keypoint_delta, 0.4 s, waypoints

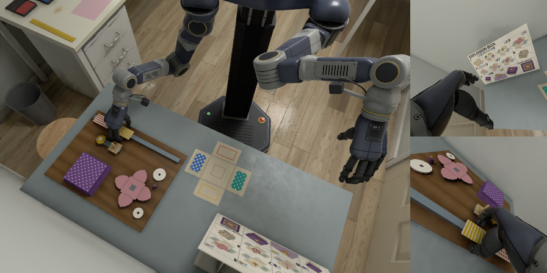R -332 993 503, -2 100 -2, -48 -2 -88, 51, tips 15 14 124, 23 80 125, 6 80 125, -10 40 66, -21 39 60. L 363 639 251, 0 100 0, 14 0 99, 96, tips 15 12 123, 21 -106 124, 4 -106 125, -13 -107 122, -28 -104 102. Base. Camera 1020, 1 90 44, 100 -1 0

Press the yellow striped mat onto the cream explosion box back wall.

R500500500495499491505500510t500506500i500495500m500495500r500500499l500500500 L500500500500500501500500501 B500500500
